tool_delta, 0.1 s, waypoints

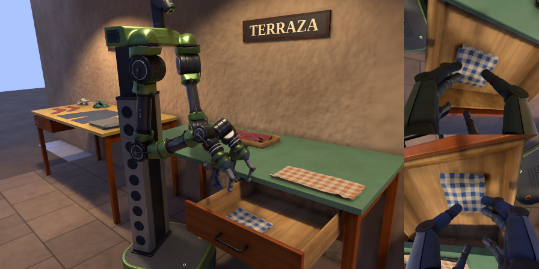R 72 533 1121, 13 99 -8, -68 14 72, 35, tips 0 -26 146, 12 25 146, -12 25 147. L 156 533 1206, 11 99 -10, 84 -15 -52, 35, tips 0 27 145, 12 -25 147, -12 -25 146. Base. Camera 1355, -1 26 96, 100 4 0

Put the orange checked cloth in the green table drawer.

R487479458502500500501t500500500i500501500m500501500 L510526455497500495501t500500500i500499500m500500500 B500500499
